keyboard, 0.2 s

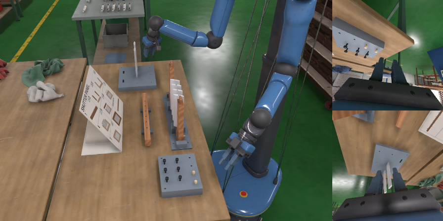R -113 712 1538, -23 91 35, -83 0 -56, 30. L 214 840 793, -57 75 -35, 52 0 -85, 24. Base. Camera 982, -1 59 81, 100 2 0

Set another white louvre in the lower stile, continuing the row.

R> a15 f1 w27 e4
